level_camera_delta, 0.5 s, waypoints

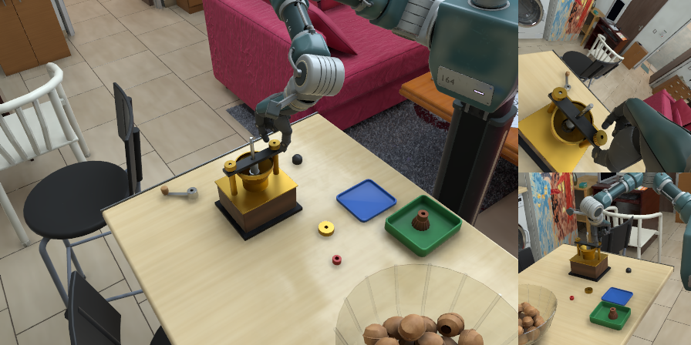R -9 623 781, 0 100 1, -72 -1 69, 20, tips 15 22 124, 15 71 126, 6 43 73, -10 41 62, -21 38 57. Camera 796, -5 67 74, 100 7 0

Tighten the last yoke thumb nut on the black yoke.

R500499500500388499501t500499500i500500499m500500501r500500503l500501502
